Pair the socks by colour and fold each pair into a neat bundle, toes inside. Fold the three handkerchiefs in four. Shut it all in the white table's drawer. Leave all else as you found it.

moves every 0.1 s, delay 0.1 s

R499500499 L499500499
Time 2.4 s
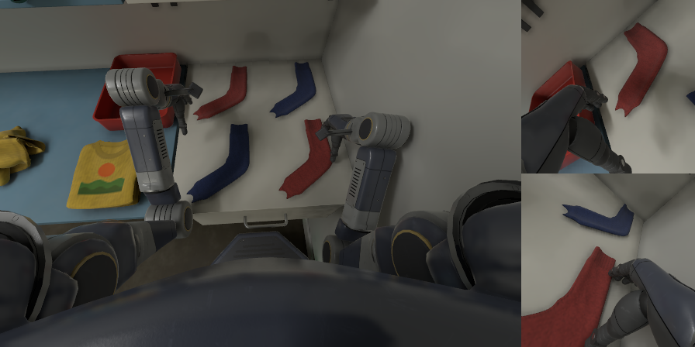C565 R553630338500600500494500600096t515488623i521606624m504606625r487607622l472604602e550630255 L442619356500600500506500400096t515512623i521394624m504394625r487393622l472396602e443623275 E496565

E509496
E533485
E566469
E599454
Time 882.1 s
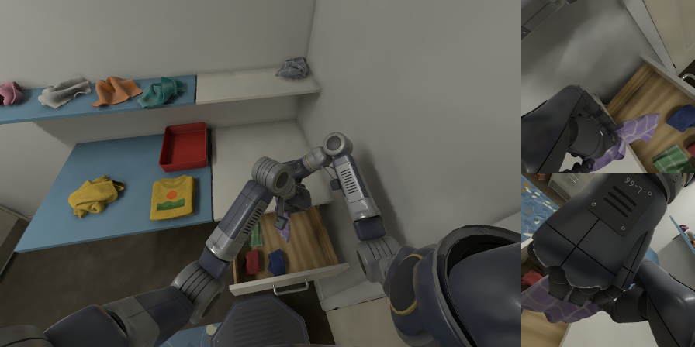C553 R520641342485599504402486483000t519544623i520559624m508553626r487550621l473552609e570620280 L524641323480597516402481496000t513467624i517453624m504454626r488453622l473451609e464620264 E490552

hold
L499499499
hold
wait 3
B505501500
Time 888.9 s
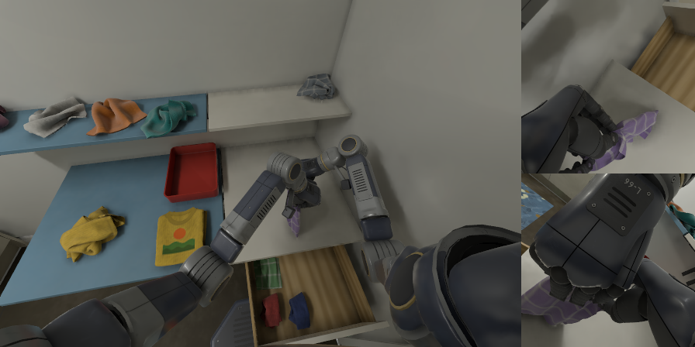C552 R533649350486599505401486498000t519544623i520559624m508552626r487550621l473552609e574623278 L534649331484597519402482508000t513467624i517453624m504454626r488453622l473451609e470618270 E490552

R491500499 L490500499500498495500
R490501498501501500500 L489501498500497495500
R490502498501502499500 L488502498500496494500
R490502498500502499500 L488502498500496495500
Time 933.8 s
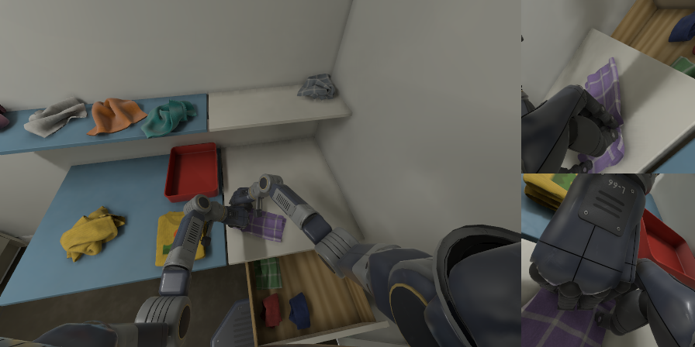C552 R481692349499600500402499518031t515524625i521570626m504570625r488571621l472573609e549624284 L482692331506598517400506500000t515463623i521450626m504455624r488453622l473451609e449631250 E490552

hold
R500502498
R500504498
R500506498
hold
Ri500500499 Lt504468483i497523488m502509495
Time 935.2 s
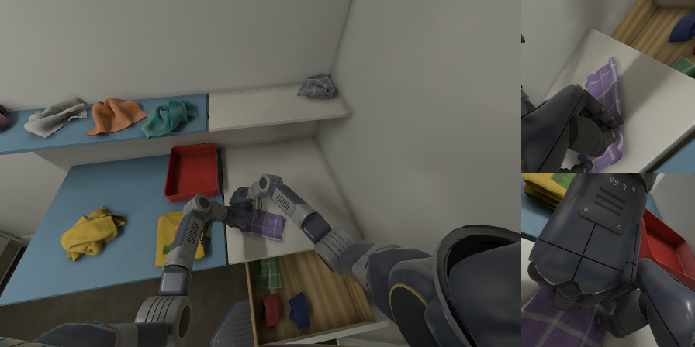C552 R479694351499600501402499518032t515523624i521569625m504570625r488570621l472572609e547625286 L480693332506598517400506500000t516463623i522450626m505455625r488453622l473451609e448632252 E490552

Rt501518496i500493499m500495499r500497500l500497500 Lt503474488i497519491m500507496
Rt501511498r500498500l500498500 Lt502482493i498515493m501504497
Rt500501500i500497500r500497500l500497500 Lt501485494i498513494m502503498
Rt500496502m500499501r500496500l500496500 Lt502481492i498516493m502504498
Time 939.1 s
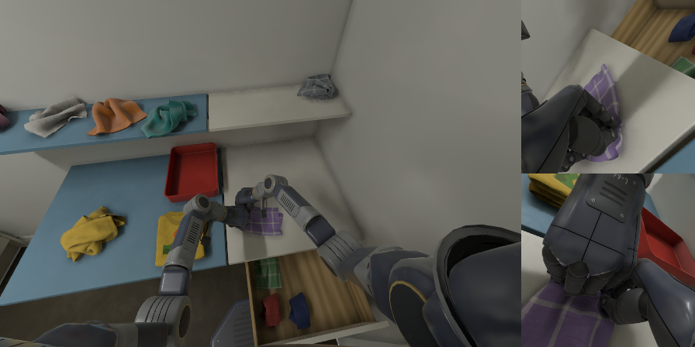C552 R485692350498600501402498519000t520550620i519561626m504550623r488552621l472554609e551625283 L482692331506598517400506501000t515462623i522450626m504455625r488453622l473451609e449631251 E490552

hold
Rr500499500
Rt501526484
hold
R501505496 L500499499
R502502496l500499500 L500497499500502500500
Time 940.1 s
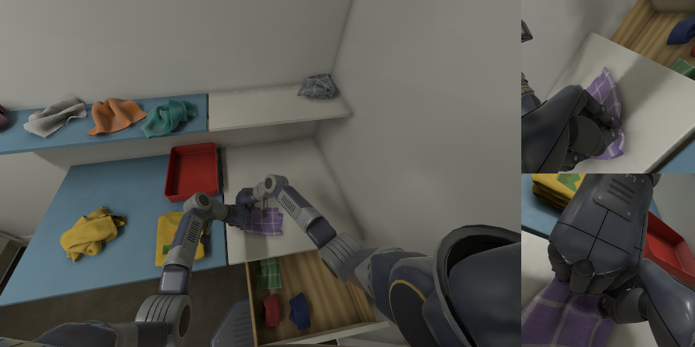C552 R486692348499600500402499518000t519550620i518561626m504550623r488550622l472552609e552626281 L482690330507598517400506503000t515462623i522450626m503455625r488453622l473451609e450630250 E490552

R502486498r500499500 L502487499500505499500
R502487498m500496498l501499500 L502487499500505500500
R502487499t500527483 L502488499500504500500
R502487499 L502489498500504500500i495512495
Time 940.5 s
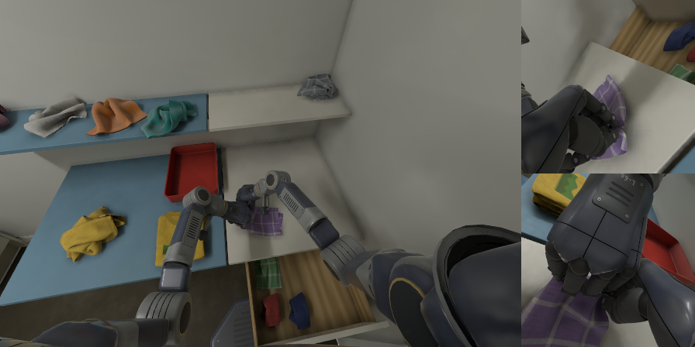C552 R487685348499600501402499518000t520550620i519561626m505546621r488550622l472552609e553626280 L484683330509598517401507512000t517463623i525451625m505454625r488453622l473451609e449630252 E490552

R501488498i500472488 L501490498500504500500
R501491498 L501492498500504500500
R501494498m500498499 L500494499i498514494
Rr500499500
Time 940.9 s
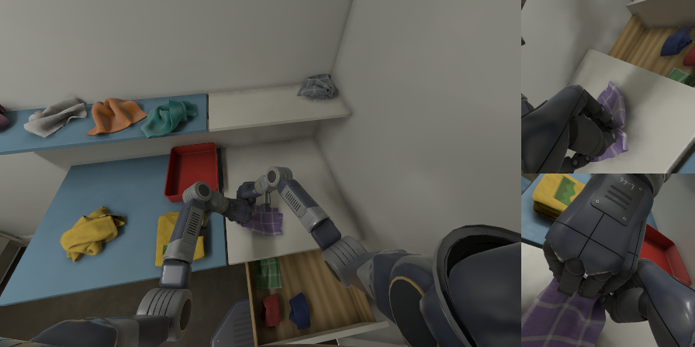C552 R488680348499600501402499518000t522550620i521562626m504544620r488549621l473551609e553627279 L485679330509598516402507518000t515463623i521450626m505455625r488453622l473451609e450630254 E490552

R499499499
Rt499527483 Li496513494
hold
hold
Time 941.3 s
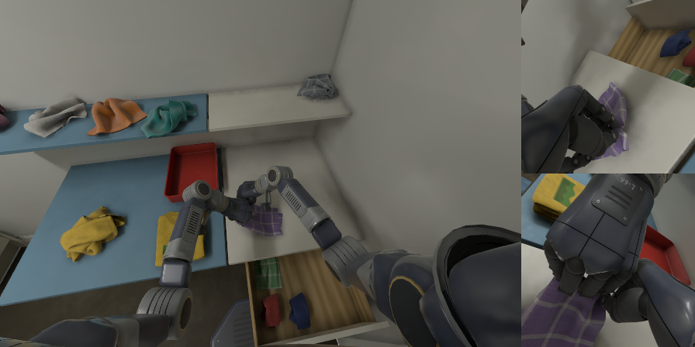C552 R488679348499600500402499518000t522551620i522562627m504543620r488549622l473551609e553627279 L485678330509598516402507518000t515463623i521450626m505454625r488453622l473451609e450629254 E490552

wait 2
Rl500499500
hold
R500498498 L501498498
R502495498500499500500 L503495497500499500500
R505492498500498500500 L505492497500498500500
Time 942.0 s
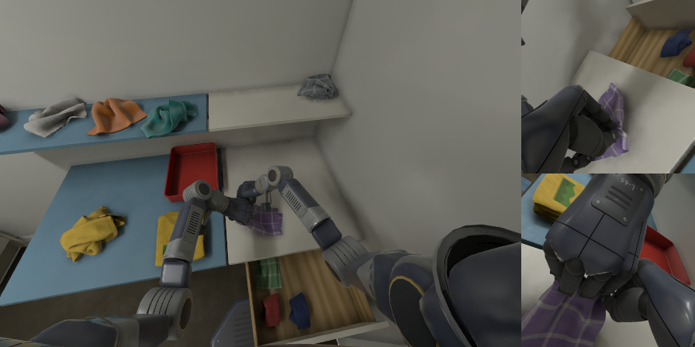C552 R488679348499600500402499518000t522551620i522562627m504543620r488549621l473550609e553627279 L485678330509598516402507518000t516463623i518449626m505455625r488453622l473451609e450629254 E490552

R507488497501498500500 L507489496500498500500
R508486497501497501500 L509487496500498500500
R509485497501497501500 L511486495500497501500
R509485496501497500500 L511485495500497501500
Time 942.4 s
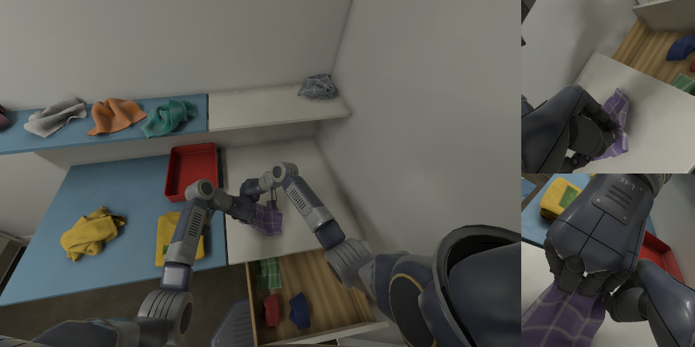C552 R491674348498600501401498515000t522551620i522562627m504543620r488548621l473550609e555627278 L488674329509598516401506515000t516463623i518449626m505455625r488453622l473451609e450630252 E490552

R509485496501497500500 L511485495501497500500
R509485496501497500500 L511485495501497500500
R509485496501496500500 L511485496500497501500
R509485496500496500500 L512485496500497501500
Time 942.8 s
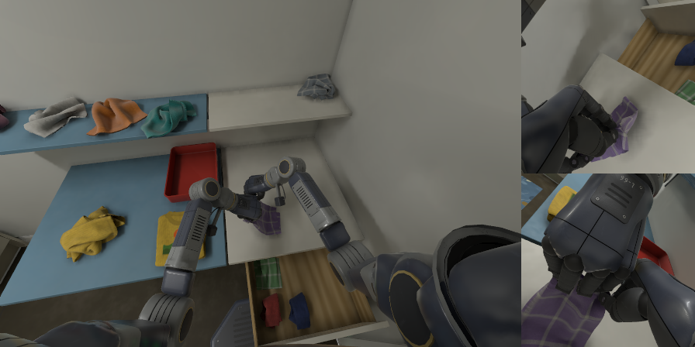C552 R496667346498600503400497510000t522551620i522562627m504543620r488548621l473550609e556627277 L494666327507598517401505510000t516463623i518449626m505455625r488453622l473451609e451630250 E490552

R509485497500497501500 L512485496500497501500
R509485496501497501500 L512486495500497501500
R509486495501496500500 L512485495500498502500
R509486495500495500500 L512485495500498502500
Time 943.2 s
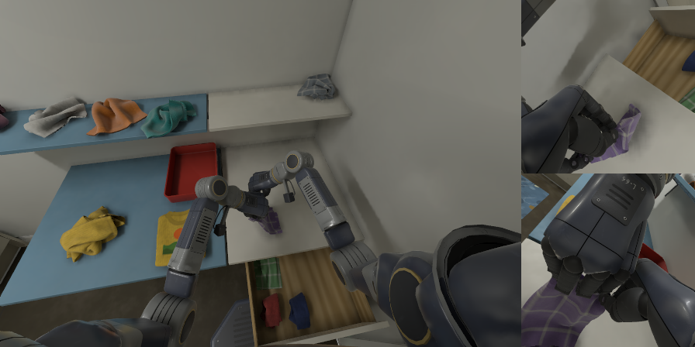C552 R500661345496600504400496505000t522551620i522562627m504543620r488548621l473550609e558627277 L499661326504598517400503506000t516463623i518449626m505455625r488453622l473451609e452630250 E490552

R510486496500495500500 L512486496500498503500
R510486496501496500500 L512486496500498503500
R509485496501496500500 L512486495500498502500
R509486495500495500500 L512486495500498502500
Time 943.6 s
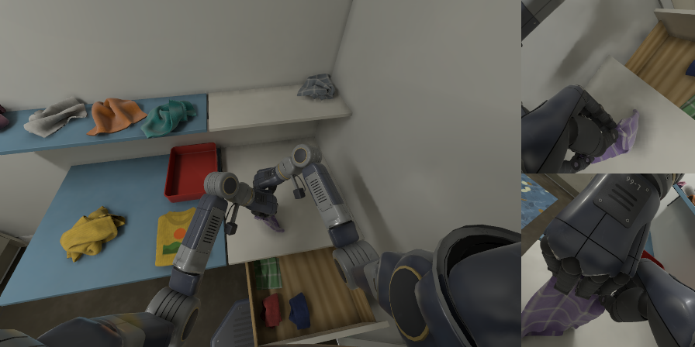C552 R505654344496600505400496497000t522551620i522562627m504543620r488548621l473550609e559627277 L505653324499599517400498502000t516463623i518449626m505455625r488453622l473451609e453630252 E490552

R509486495500495500500 L513486495500498503500
R509486495501496500500 L513486495500498503500
R510486495501496501500 L513486496501498503500
R509487495500496501500 L512487496500498502500
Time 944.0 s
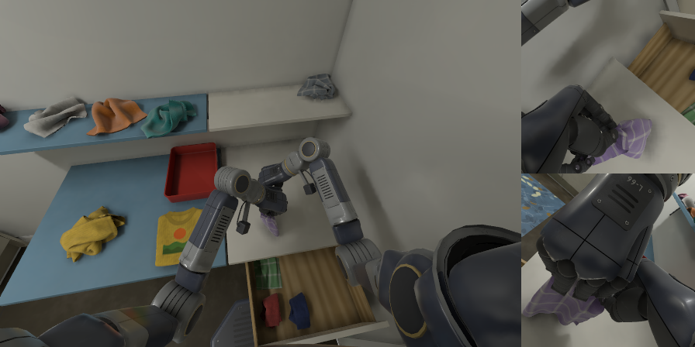C552 R509648342495600505401496491000t522551620i522562627m504543620r488548621l473550609e560626279 L510648323495598517400495499000t516463623i518449626m505455625r488453622l473451609e456628255 E490552

R508489495500496500500 L512488495500498502500
R507490496501496500500 L510490496500498502500
R506492496 L508492497500499501500
R503495497500498500500 L504495498500499501500
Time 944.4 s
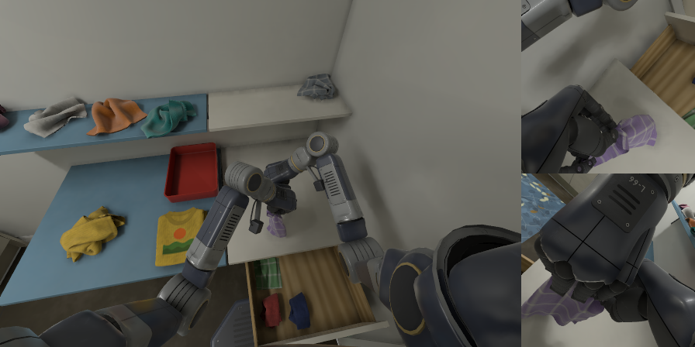C552 R513643341494600506401495485000t522551620i522562627m504543620r488548621l473550609e562626280 L516643322491598517400491496000t516463623i518449626m505455625r488453622l473451609e458627258 E490552

L501498497
hold
hold
L499500499
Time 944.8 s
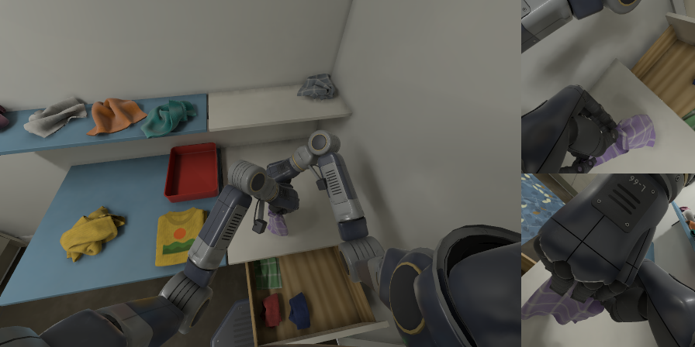C552 R514642341493600506402495483000t522551620i522562627m504543620r488548621l473550609e562625280 L517641321489598517401490495000t516463623i518449626m505455625r488453622l473451609e459626259 E490552

hold
hold
hold
hold
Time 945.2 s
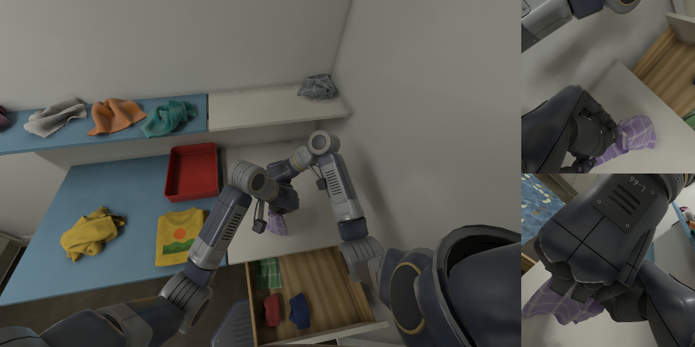C552 R514642341493600506402495483000t522551620i522562627m504543620r488548621l473550609e562625280 L517641321490598517401490495000t516463623i518449626m505455625r488453622l473451609e459626259 E490552

hold
hold
hold
hold
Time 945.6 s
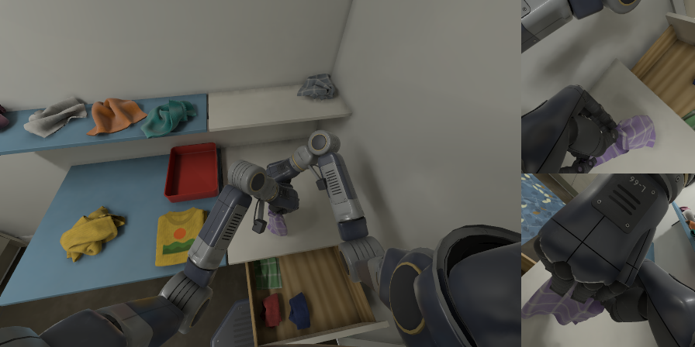C552 R514642341493600506402495483000t522551620i522562627m504543620r488548621l473550609e562625280 L517641321490598517401490495000t516463623i518449626m505455625r488453622l473451609e459626259 E490552

hold
R500499499
R503498501500501500500 L502498501500501501500
R506498503500501501500 L505496503
R509498506499501502500 L508494506501501502500
R511497508499502502500 L510493508501502502500
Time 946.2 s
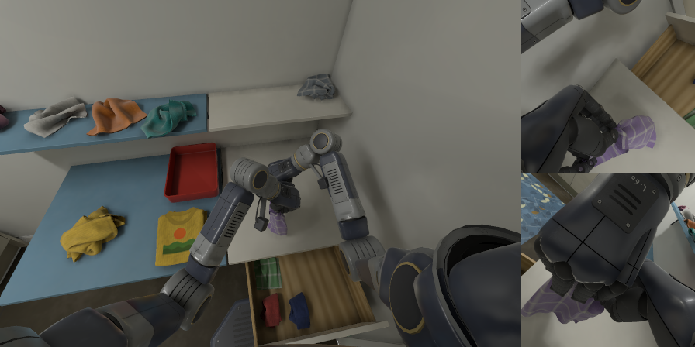C552 R515642342493600506402494484000t522551620i522562627m504543620r488548621l473550609e563625281 L518641322489598517401489496000t516463623i518449626m505455625r488453622l473451609e460625261 E490552

R513497509499502502500 L511493509500502502500
R513498510499502503500 L511494510500502503500
R513498511499502503500 L512495510
R514499511499502502500 L512497510500501501500
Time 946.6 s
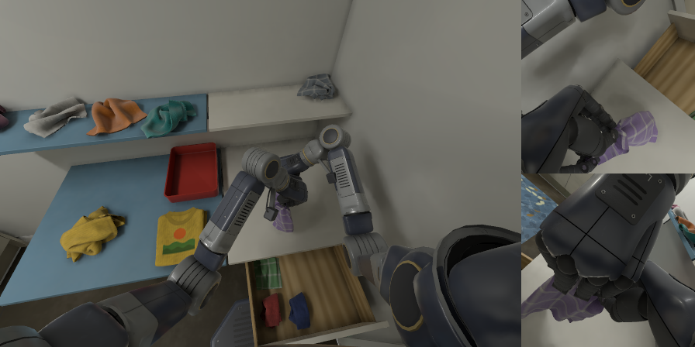C552 R521641346489599504401490487000t522551620i522562627m504543620r488548621l473550609e564624283 L523638327485597517401485499000t516463623i518449626m505455625r488453622l473451609e464621268 E490552

R514499510500502501500 L512499510500500499500
R514500510500502500500 L512499511501498497500
R513501510499502500500e509492510 L511499511501497496500
R513501511499502500500 L511499510500498496500
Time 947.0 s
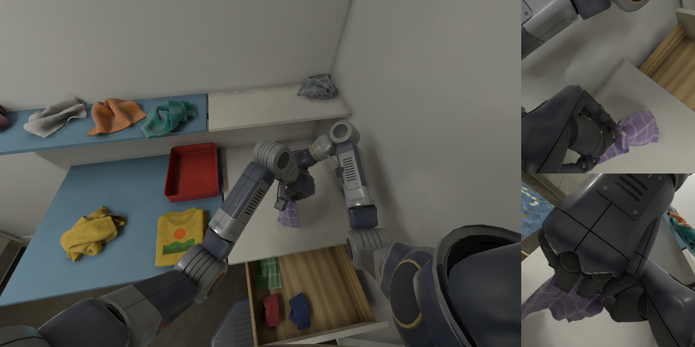C552 R527640351487599503401487490000t522551620i522562627m504543620r488548621l473550609e566621286 L529637332486598517401486499000t516463623i518449626m505455625r488453622l473451609e468617272 E490552

R512502510500502501500 L510500509500498496500
R511502509 L509500509501498496500
R509502507500501500500 L507500507501498497500
R506502505 L505499504500498498500
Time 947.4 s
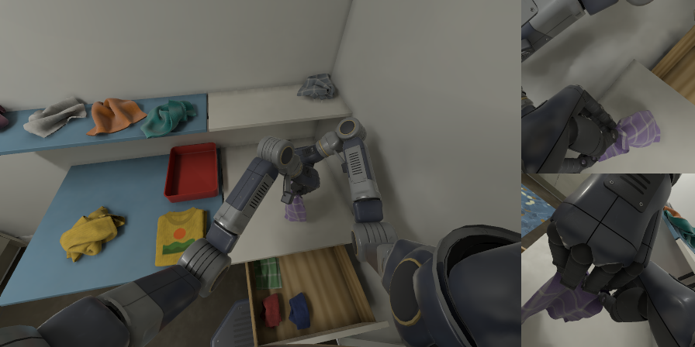C552 R532641356486599503401486492000t522551620i522562627m504543620r488548621l473550609e569619288 L534637337490598517401491496000t516463623i518449626m505455625r488453622l473451609e470615274 E490552

R503501501500501500500 L502499501
hold
hold
hold
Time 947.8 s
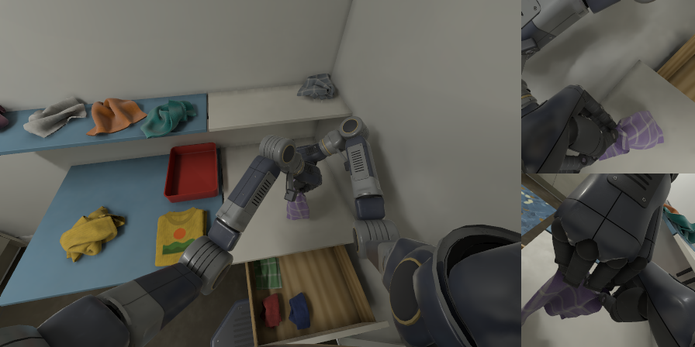C552 R535642358486599503401486494000t522551620i522562627m504543620r488548621l473550609e570618289 L536637339492598517400493494000t516463623i518449626m505455625r488453622l473451609e471614275 E490552

hold
L499500499
R498500499
hold
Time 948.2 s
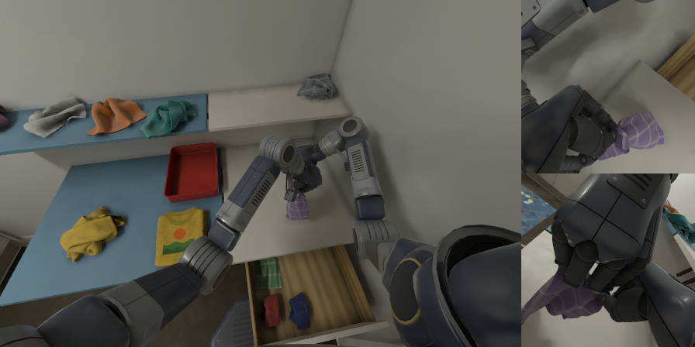C552 R535642358486599503401486494000t522551620i522562627m504543620r488548621l473550609e570618289 L536637339492598517400493494000t516463623i518449626m505455625r488453622l473451609e471614275 E490552

hold
R499499498
hold
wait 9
R497501499 L497501498
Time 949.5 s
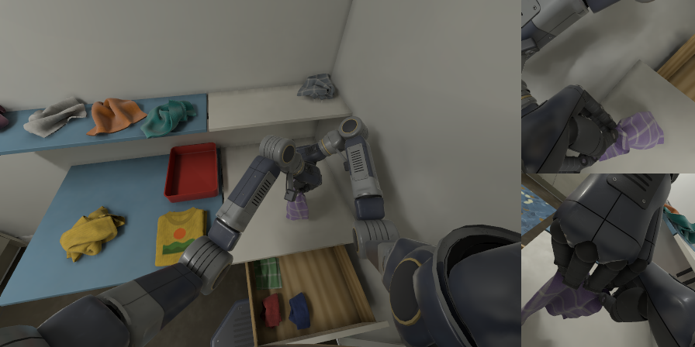C552 R535642358486599503401486494000t522551620i522562627m504543620r488548621l473550609e570618289 L536637339492598517400493494000t516463623i518449626m505455625r488453622l473451609e471614275 E490552

R495502499 L495502498
R493504498500500499500 L493503498500500499500
R492505498499500499500 L492504499
R491505498 L492505499
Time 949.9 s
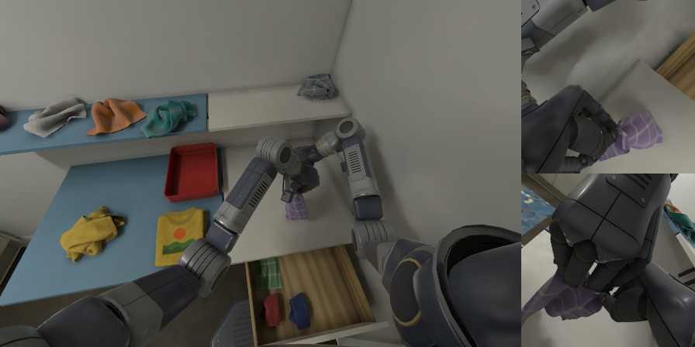C552 R533643358487599502401487494000t522551620i522562627m504543620r488548621l473550609e569618289 L534639339493598517400494494000t516463623i518449626m505455625r488453622l473451609e469615274 E490552

R491505498 L491506498
R490506498500500499500 L490506498501500499500
R490505498 L490505498
R490505498500500499500 L490505498500500499500
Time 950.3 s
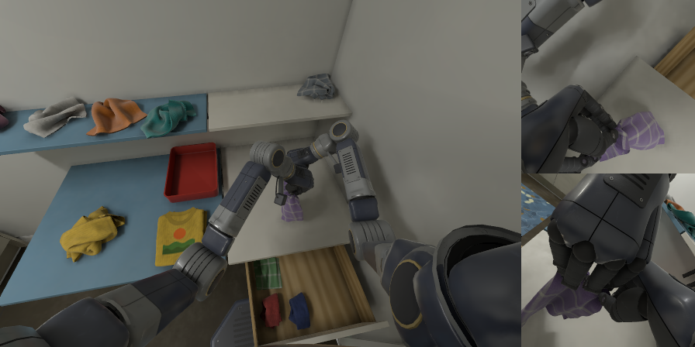C552 R529646358487599501401487494000t522551620i522562627m504543620r488548621l473550609e568619289 L530641339494598517400495494000t516463623i518449626m505455625r488453622l473451609e467617272 E490552

R491505498 L490505498
R491505498499500499500 L489505498500500499500
R491504498 L489504498500500499500
R490504498500500499500 L490504498500500499500
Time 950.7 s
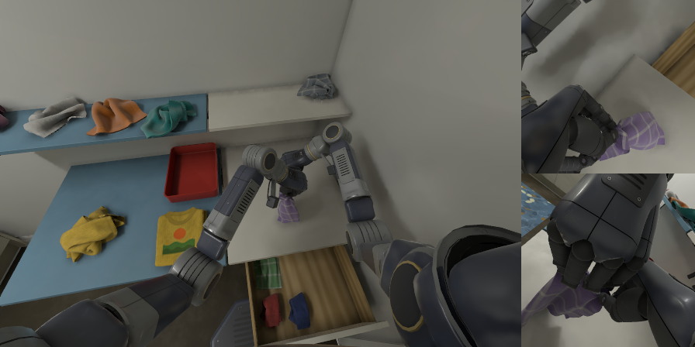C552 R526648358489599500401489494000t522551620i522562627m504543620r488548621l473550609e566619289 L527644339495598517400496494000t516463623i518449626m505455625r488453622l473451609e465619270 E490552

R490504498500500498500 L490505497500500499500e500502497
R490504498 L489504498500500499500
R491504498500500499500 L490504498500500499500
R491505498 L490505498500500499500
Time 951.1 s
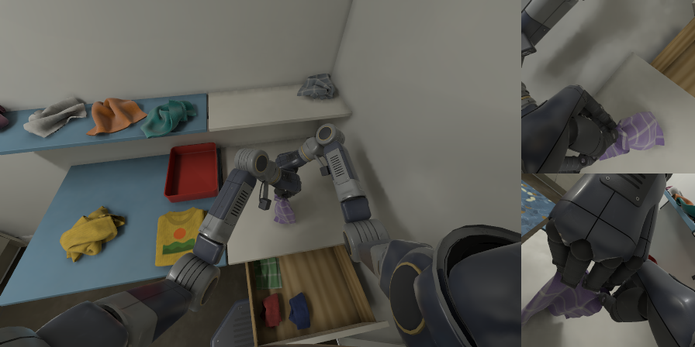C552 R521650357491600500401491494000t522551620i522562627m504543620r488548621l473550609e565620289 L522646338497598517400498494000t516463623i518449626m505455625r488453622l473451609e463621268 E490552

R490505498500500499500 L489505498500500499500
R491504497500500499500 L489505497500500499500
R491504497 L490505497500500499500
R491505498500500499500 L490505498
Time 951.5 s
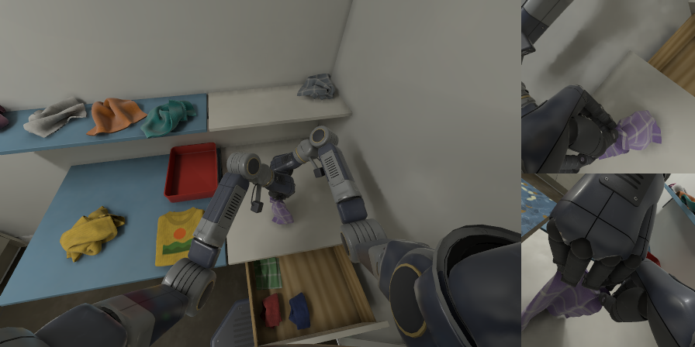C552 R518653357492600499401492494000t522551620i522562627m504543620r488548621l473550609e563620289 L518648338498599517400499494000t516463623i518449626m505455625r488453622l473451609e461623266 E490552

R491505498 L490506498501500499500
R491504498501500499500 L490506498
R491504497 L491505498500500499500
R491504498500500499500 L491505498
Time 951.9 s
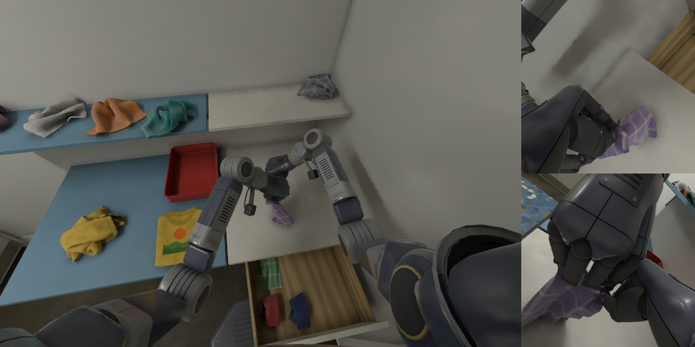C552 R514655357493600500400493494000t522551620i522562627m504543620r488548621l473550609e562620289 L514651338500598518400501494000t516463623i518449626m505455625r488453622l473451609e459625263 E490552

R492504498 L492505498500500499500
R494503498 L493504498
R496502498 L495503498
R497501498 L497501498
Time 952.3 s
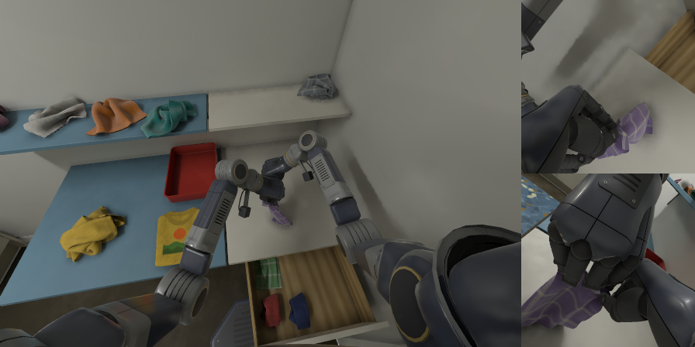C552 R511657356494600499400494494000t522551620i522562627m504543620r488548621l473550609e561620289 L511653337501598517400502494000t516463623i518449626m505455625r488453622l473451609e458626262 E490552

hold
R499499499500500499500
R500499499
hold
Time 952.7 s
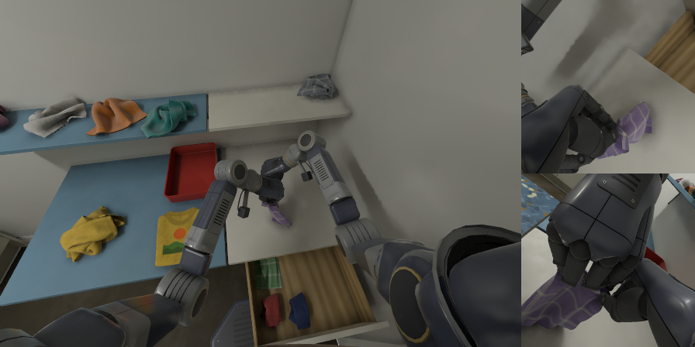C552 R511657357495600499400495494000t522551620i522562627m504543620r488548621l473550609e561620290 L511653337501598517400502494000t516463623i518449626m505455625r488453622l473451609e457626262 E490552

hold
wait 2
R498496498 L498496499
R496493499500501500500 L496492499501501499500
R495490499500502500500 L494488499501502499500
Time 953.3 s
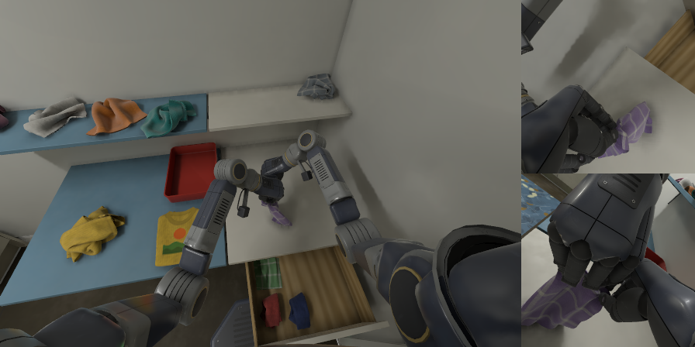C552 R511656356495600499400495494000t522551620i522562627m504543620r488548621l473550609e561620290 L511652338501598518400502494000t516463623i518449626m505455625r488453622l473451609e457626262 E490552

R494488499500502499500 L493486498501502500500
R493487499500503499500 L492484499502503500500
R492486499501503500500 L491483500502503499500
R492488500501503500500 L490484500501503499500
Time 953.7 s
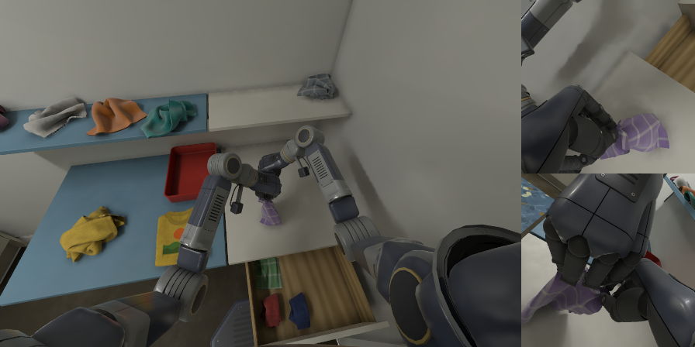C552 R508651357496600499400495498000t522551620i522562627m504543620r488548621l473550609e560620291 L508646338502598520400503498000t516463623i518449626m505455625r488453622l473451609e457625263 E490552

R491489500500503499500 L489486500501503500500
R490491500500503499500 L488488500502503500500
R489493500500503500500 L487489500502503499500
R488495500500503500500 L487491500501503499500
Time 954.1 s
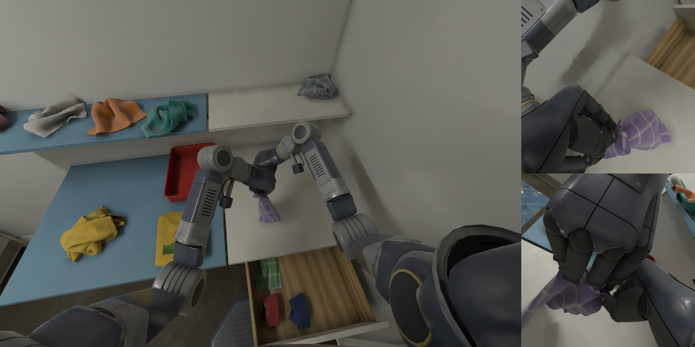C552 R504646357496600500400496503000t522551620i522562627m504543620r488548621l473550609e559619292 L503640339504597522400504503000t516463623i518449626m505455625r488453622l473451609e456624265 E490552

R488496501500504499500 L487492501500503499500
R488497502500504499500 L486492501500504499500
R487498501500503499500 L485493501500504499500
R486498501500503499500 L483494501500503500500
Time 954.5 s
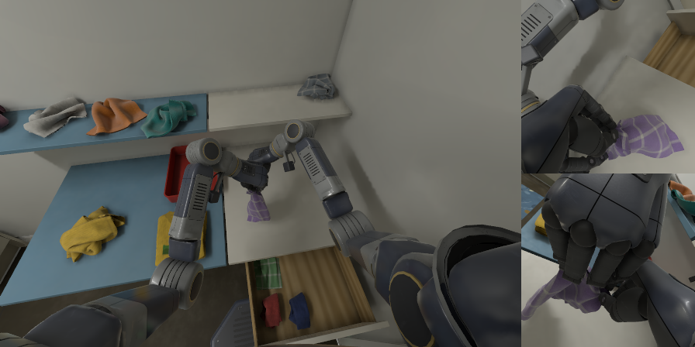C552 R499645358497600499400497508000t522551620i522562627m504543620r488548621l473550609e557618293 L497636340507597522401505509000t516463623i518449626m505455625r488453622l473451609e454623267 E490552

R485498502501504499500 L483494501500503500500t501483494i502516494
R484499502501504499500 L482494502500503499500t501484494i502515494
R483499501500503499500 L482495502500504499500
R483498501500503499500 L482497502500503499500
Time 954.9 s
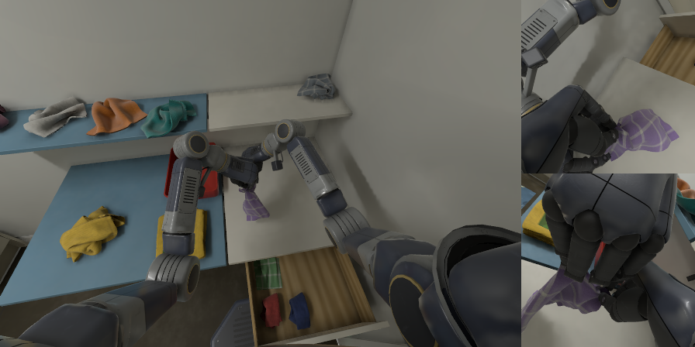C552 R494644360498600500401499513000t522551620i522562627m504543620r488548621l473550609e554617295 L491634341509597522401506513000t516463623i518449625m505456624r488453622l473451609e452622270 E490552

R485499501501503499500 L483498502500503499500t501486495i496513494
R488499501501502499500 L486499502i494511495
R490499500500502500500 L489499501500502500500i495512495
hold
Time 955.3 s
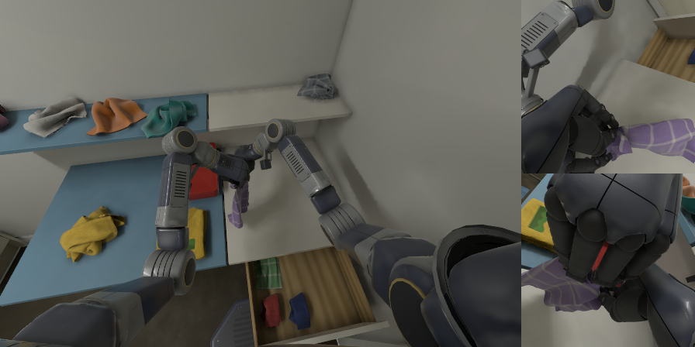C552 R487643361500600500401500517000t522551620i522562627m504543620r488548621l473550609e552616297 L484633342511597521402508518000t514461622i521450626m505456624r488453622l473451609e450621272 E490552

R498500499 Li499514494
Re503496504
Li496512495
hold
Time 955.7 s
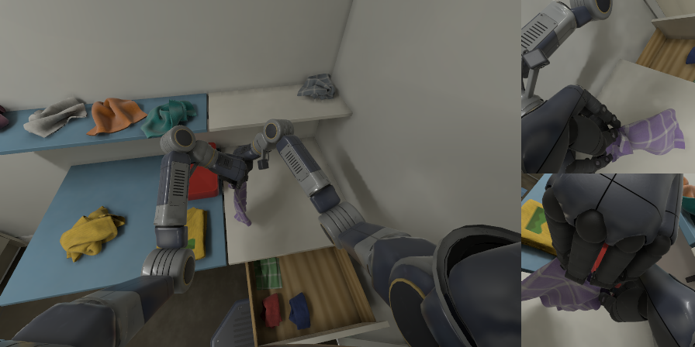C552 R486644361500600500402500518000t522551620i522562627m504543620r488548621l473550609e552616297 L483633343511597521402507518000t515461623i526452625m505457624r488453622l473451609e450620273 E490552

hold
hold
hold
hold
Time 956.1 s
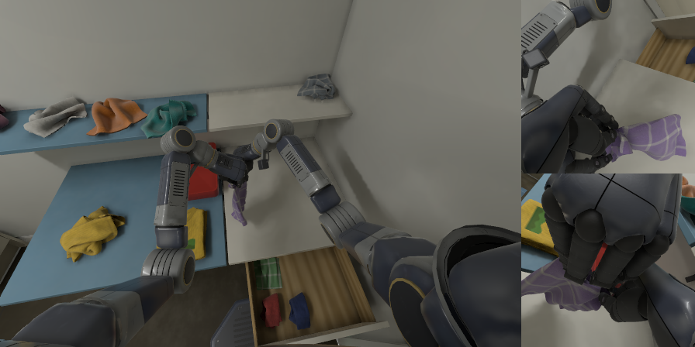C552 R486644361500600500402500518000t522551620i522562627m504543620r488548621l473550609e552615297 L483633343511597521402507518000t513461623i521451625m505456624r488453622l473451609e450620273 E490552

hold
hold
hold
hold
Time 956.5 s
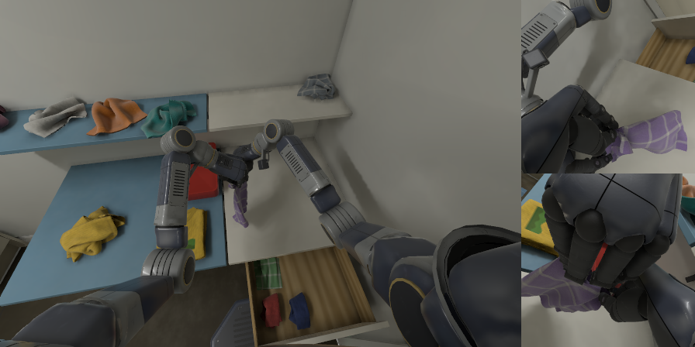C552 R486644361500600500402500518000t522551620i522562627m504543620r488548621l473550609e552615297 L483633343511597521402507518000t513461623i521451625m505456624r488453622l473451609e450620273 E490552

hold
hold
hold
hold
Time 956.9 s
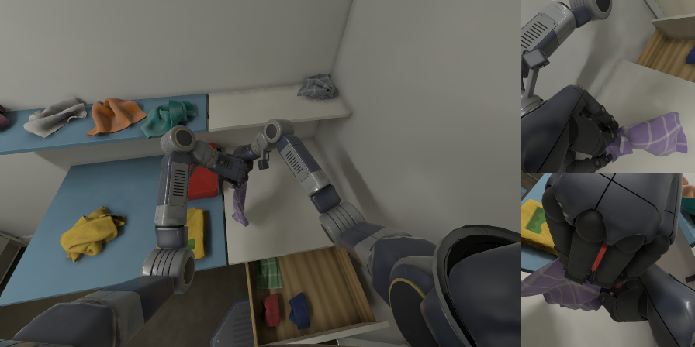C552 R486644361500600500402500518000t522551620i522562627m504543620r488548621l473550609e552615297 L483633343511597521402507518000t513461623i521451625m505456624r488453622l473451609e450620273 E490552

hold
hold
hold
hold
